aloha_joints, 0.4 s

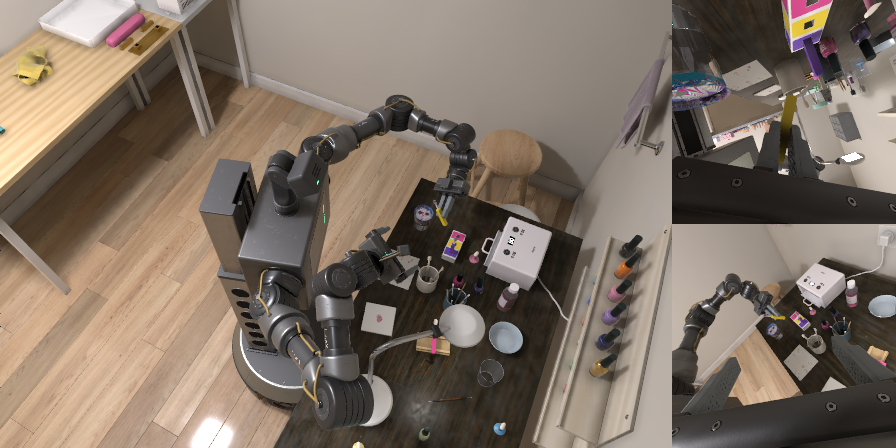R joints 125 45 -57 138 -67 19 -7, 367 -97 449, 41 69 -60, 68 -66 -31, 110. L joints 75 55 -74 86 -66 55 -6, 500 250 144, -23 -90 -37, 75 -41 53, 11. Torso joints 605. Base. Camera 347 -784 1583, -11 54 -83, 98 18 -2
[1.301, 0.956, -1.288, 1.501, -1.158, 0.966, -0.108, 0.10, 2.187, 0.788, -0.987, 2.410, -1.164, 0.338, -0.114, 1.00, 0.605, 0.000, 0.000, 0.000]

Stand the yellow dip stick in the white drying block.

[1.388, 0.755, -1.464, 1.205, -1.240, 1.028, 0.234, 0.00, 2.188, 0.786, -0.987, 2.413, -1.163, 0.336, -0.109, 1.00, 0.606, 0.000, 0.000, 0.000]
